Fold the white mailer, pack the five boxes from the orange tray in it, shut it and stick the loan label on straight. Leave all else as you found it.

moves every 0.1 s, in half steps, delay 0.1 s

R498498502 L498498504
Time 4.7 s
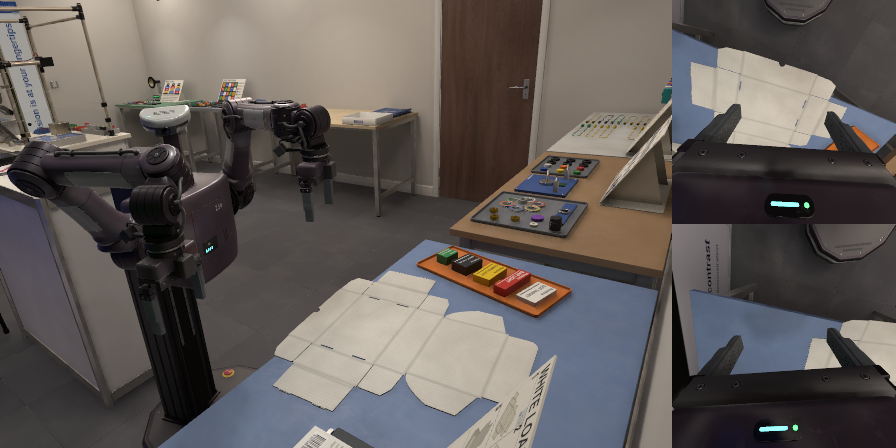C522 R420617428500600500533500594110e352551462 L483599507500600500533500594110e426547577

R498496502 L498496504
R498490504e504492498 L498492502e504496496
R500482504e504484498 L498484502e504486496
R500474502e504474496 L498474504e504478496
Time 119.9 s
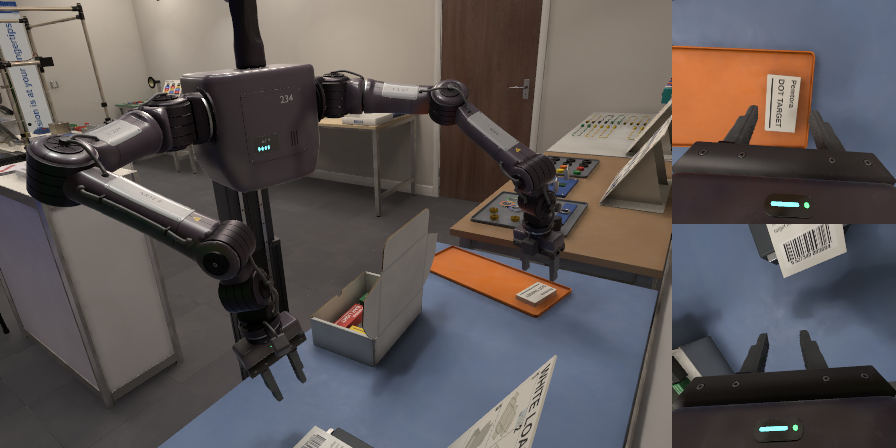C522 R471644407522597506423521440040e391541418 L621652509518598513559500419066e567544549

hold
hold
hold
L496500498
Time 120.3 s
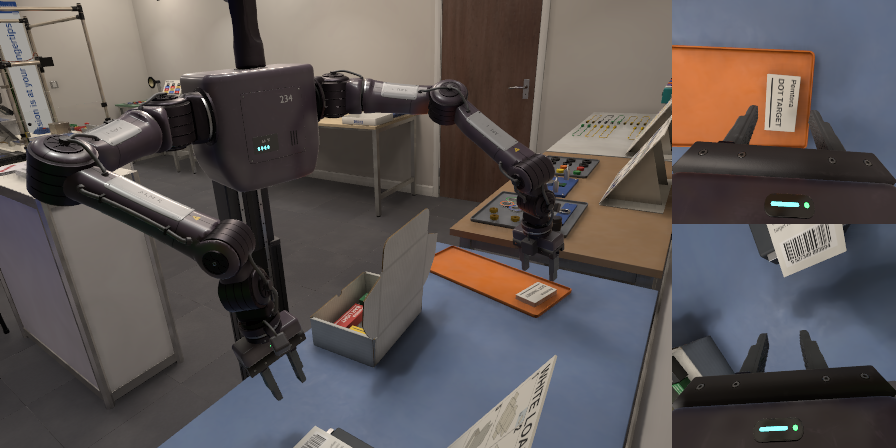C522 R471644407522597506423521440040e391541418 L621652509518598513559500419066e567544549

L494500498
hold
hold
hold
L496524508
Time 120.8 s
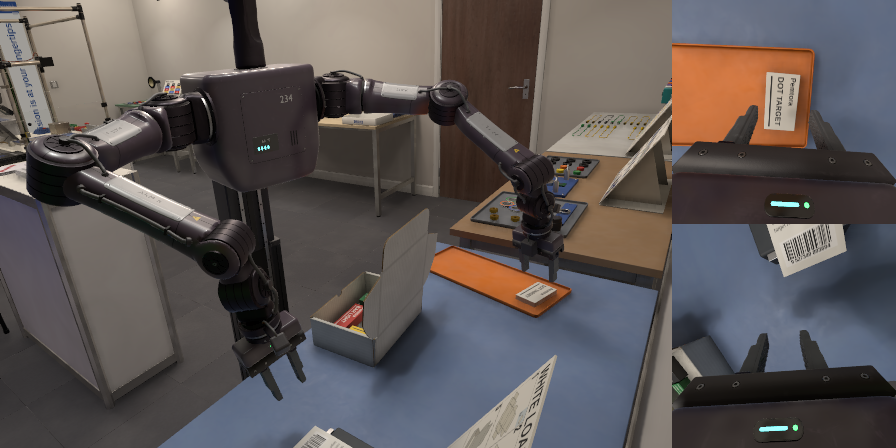C522 R471644407522597506423521440040e391541418 L620652509518598513559500419066e566545548

L496548512500502500500
L496556510
L498552506
L498542504
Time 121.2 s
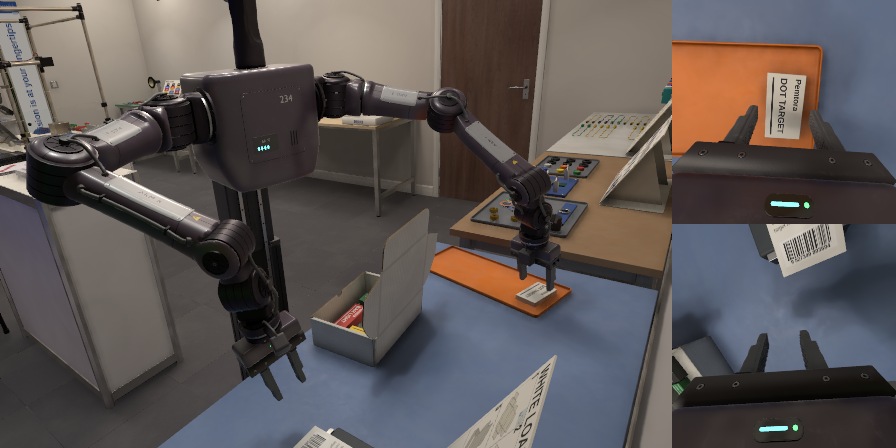C522 R471644407522597506423521440040e391541418 L620661510518598513558500419066e565550546

L496528502
L496512500
hold
hold
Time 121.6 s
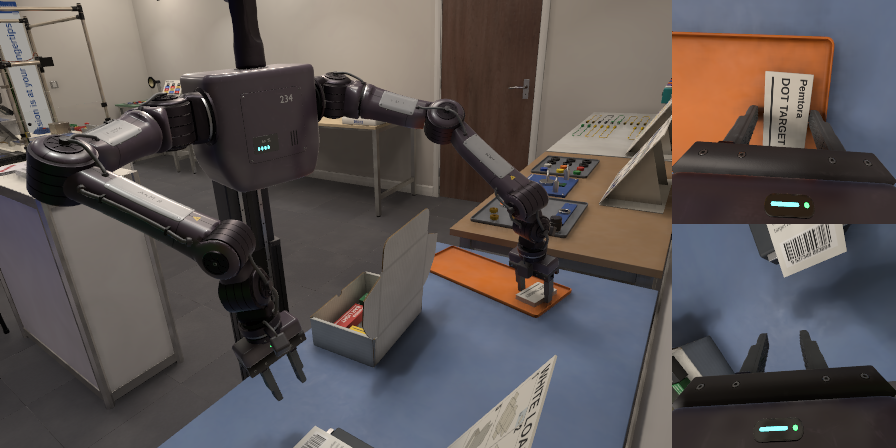C522 R471644407522597506423521440040e391541418 L620668510518598513558500419066e563556543

L498496502500500500480
hold
hold
hold
hold
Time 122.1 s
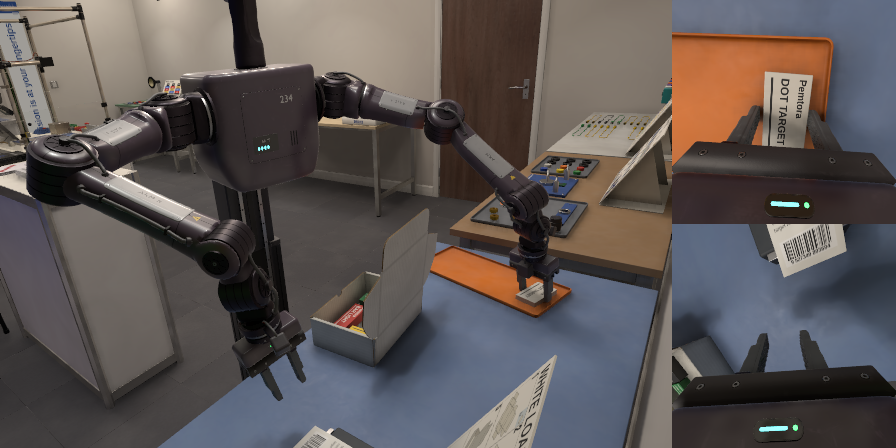C522 R471644407522597506423521440040e391541418 L620668510518598513558500419056e563556543

hold
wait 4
L496496506
hold
hold
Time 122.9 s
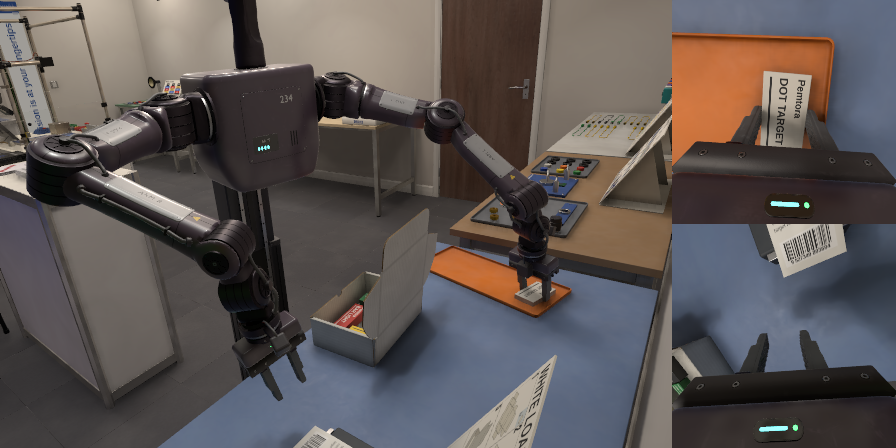C522 R471644407522597506423521440040e391541418 L620668511518598513558500419055e563555544

hold
L496442506500502500500
L488392514
L464388534500502500500
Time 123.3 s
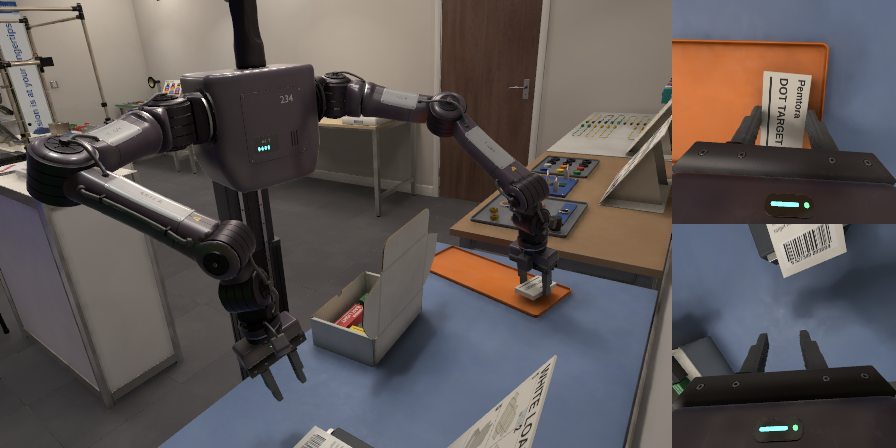C522 R471645406522597506423521440040e391541418 L620660511518597512558500418055e565552547

L437408553
L421420561502502498500
L411430563
L403438557502504500500
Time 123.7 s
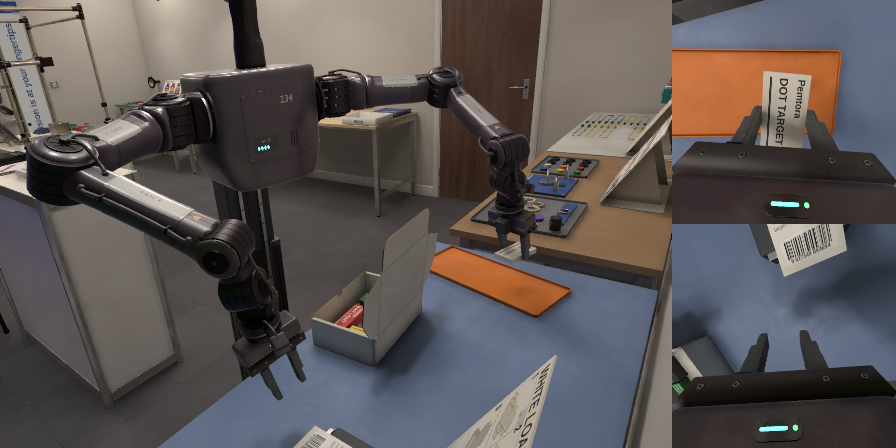C522 R471644407522597506423521440040e391541418 L606640522520597513556499417055e568537570

L395444551500506500500
L388452543500512500500
L382458533502518500500
L378466519502526500500
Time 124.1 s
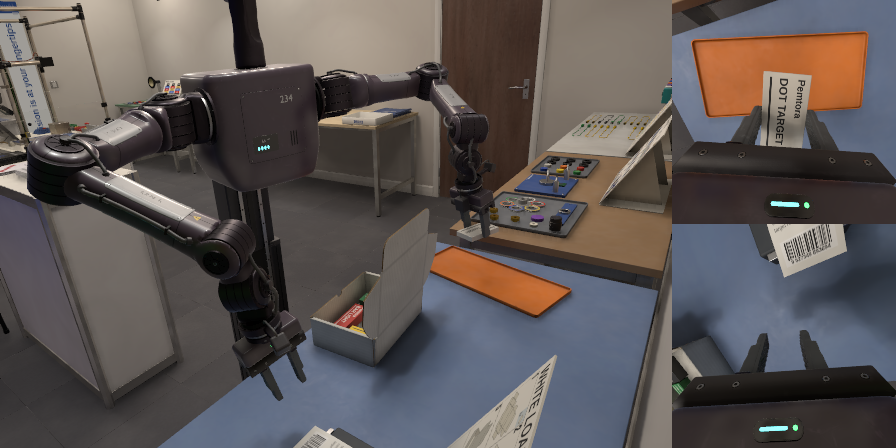C522 R471644407522597506423521440040e391541418 L582629532521597511550499414055e563535591

L374476505502532500500e498494502
L372484491502536500500e512486470
L372490477502542500500e527484432
L376498463502546500500e535478388
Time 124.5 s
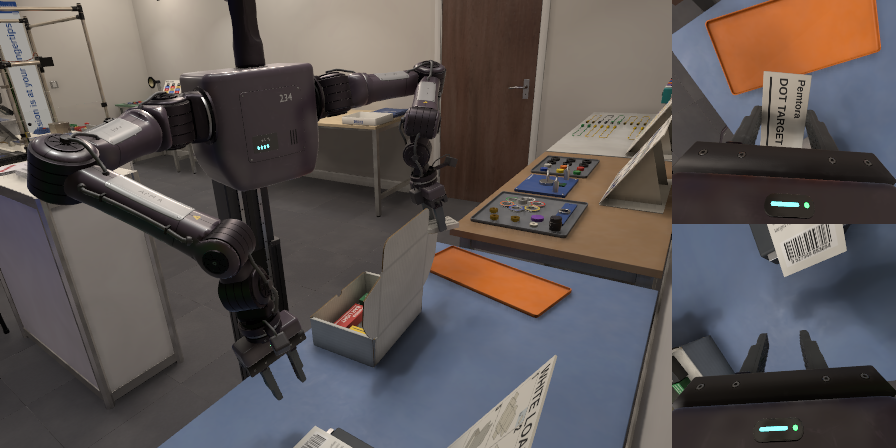C522 R471644407522597506423521440040e391541418 L555624532525597506527499404055e562534594

L381504451502546500500e534472348
L391510435502548502500e516484322
L401514419502548502500e494494318
L413520405502546502500e472478328
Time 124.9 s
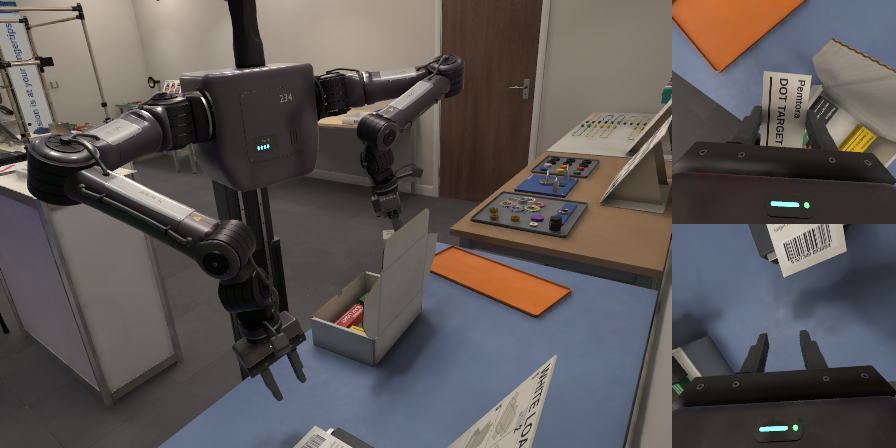C522 R471645407522597506423521440040e391541418 L531626519526597498491501400055e568530562

L429524397500544502500e452470349
L449532391500542502500e457492396
L463542390500540504500e465518426
L479568412498534506500e482554458
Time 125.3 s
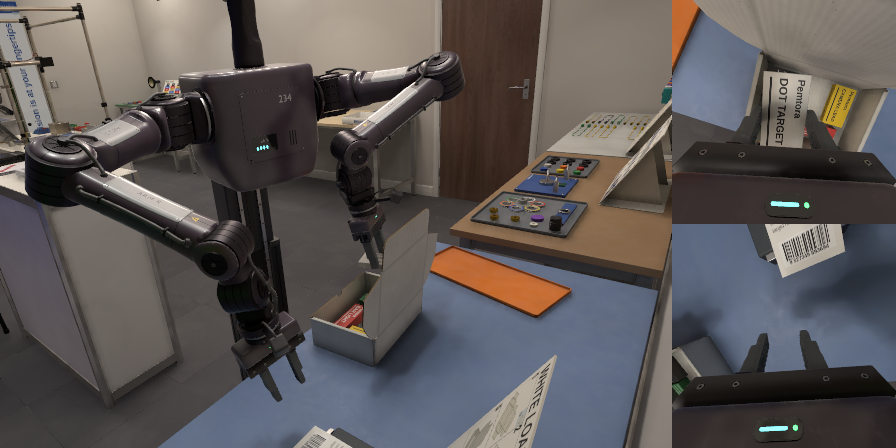C522 R470645406522597506423521440040e391541418 L517632495523597492459502409055e559526528

L491594440496526506500
L500612472498514504500
L502616492
L502596502
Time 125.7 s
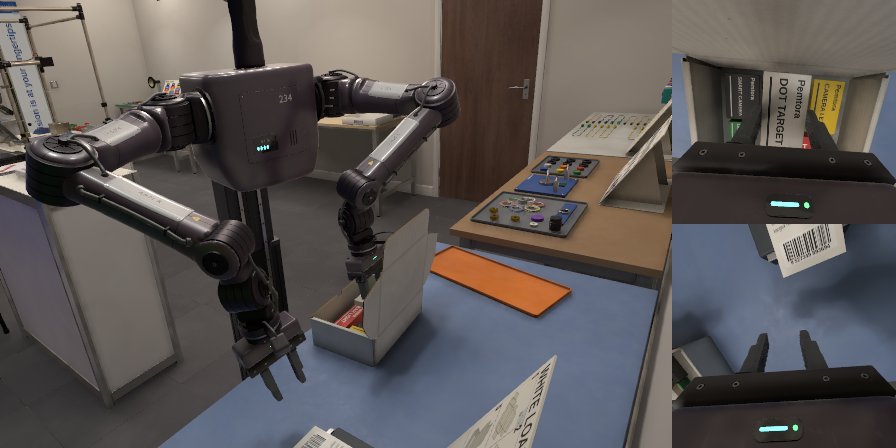C522 R471644406522597506423521440040e391541418 L514654483518598488445500417055e555540521

L504566504498500498500e496558510
L504536504e502540514
L504516506
L502504504
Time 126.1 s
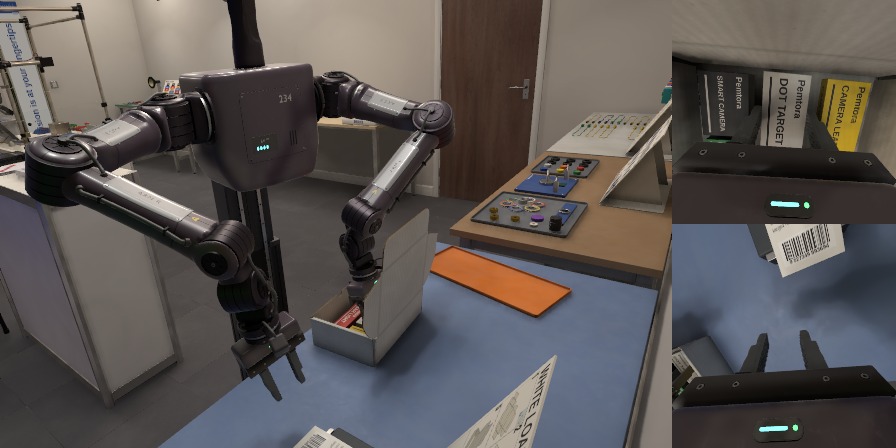C522 R470645406522597506423521440040e391541418 L514667483519597487445500417055e553553521

hold
hold
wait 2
L504500502
hold
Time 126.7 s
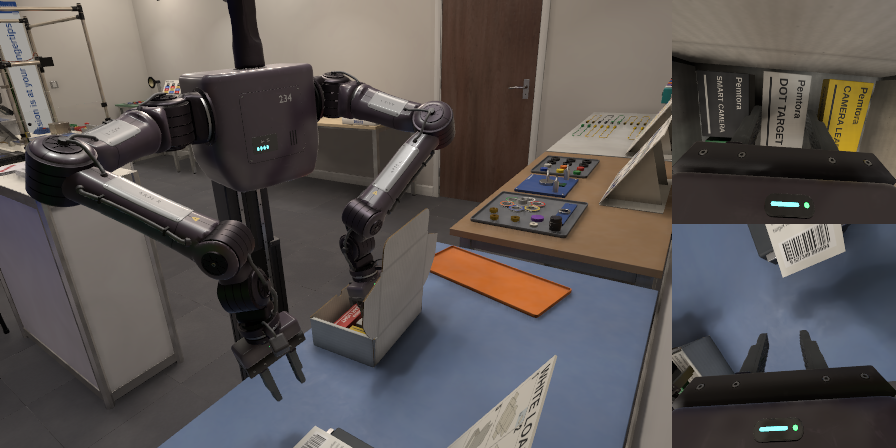C522 R470644406522597506423521440040e391541418 L514667483519597488445500417055e553553521

hold
L500498504
hold
L500498502500500500514
L500498502500500500505
hold
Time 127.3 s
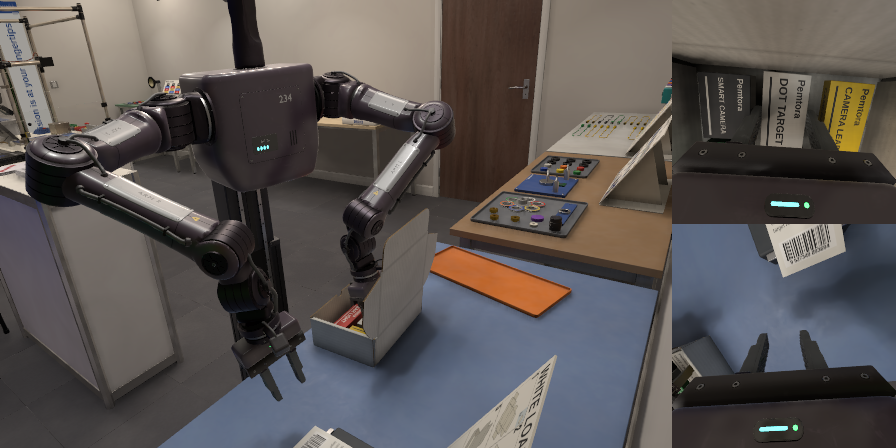C522 R470644406522597506423521440040e391541418 L515668483519597488445500417055e553553521

hold
hold
hold
hold
